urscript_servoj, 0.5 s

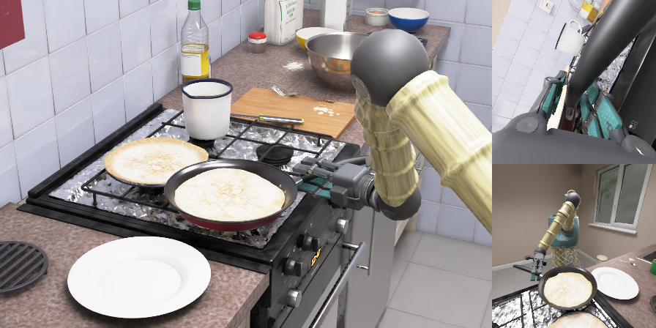R joints 149 43 -87 112 -26 75 -66, 168 -1060 83, 46 -88 -11, -22 1 -98, 36. Torso joints 553. Camera 869 371 904, -32 -83 -45, -93 36 1
servoj([2.6021, 0.7581, -1.5117, 1.9489, -0.4454, 1.3133, -1.1434])
rq_move(172)
set_torso([0.553])

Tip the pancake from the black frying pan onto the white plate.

servoj([2.6003, 0.7640, -1.5105, 1.9476, -0.4400, 1.3217, -1.1493])
rq_move(255)
